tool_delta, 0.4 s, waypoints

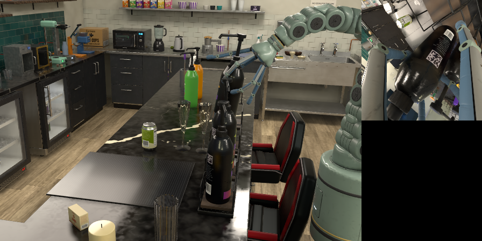R 175 313 1303, -72 69 7, -10 0 -99, 72, tips 0 -47 191, 113 -37 185, 27 37 192, -20 27 190, -112 -36 186. Camera 1777, 1 33 94, 100 -2 0

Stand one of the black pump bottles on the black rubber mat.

R492499492500499500485t500538489i494502502m480468490r515483494l493498495
